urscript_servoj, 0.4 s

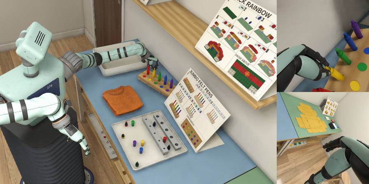R joints 138 71 -104 115 -110 81 -131, 478 -144 1187, 0 0 -100, 100 0 0, 81, tips 13 -10 103, 18 89 104, 3 90 105. L joints -17 53 53 80 68 -75 36, 248 779 901, 12 2 -99, -55 -83 -8, 1, tips 11 -32 104, 18 -51 106, 4 -42 102. Torso joints 246. Base. Camera 1005 -553 2064, -41 62 -67, 81 58 5
servoj([2.4164, 1.2322, -1.8119, 1.9986, -1.9154, 1.4077, -2.2925]) # right
rq_move(0) # right
set_thumb([0.013, -0.010, 0.103]) # right
set_index([0.018, 0.089, 0.104]) # right
set_middle([0.003, 0.090, 0.105]) # right
servoj([-0.2901, 0.9235, 0.9195, 1.4046, 1.1895, -1.3142, 0.6337]) # left
rq_move(250) # left
set_thumb([0.011, -0.032, 0.104]) # left
set_index([0.018, -0.051, 0.106]) # left
set_middle([0.004, -0.042, 0.102]) # left
set_torso([0.246])
set_base([0.000, 0.000, 0.0000])

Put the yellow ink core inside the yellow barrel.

rq_move(201) # left
set_thumb([0.012, -0.023, 0.104]) # left
set_index([0.018, -0.060, 0.105]) # left
set_middle([0.004, -0.054, 0.103]) # left
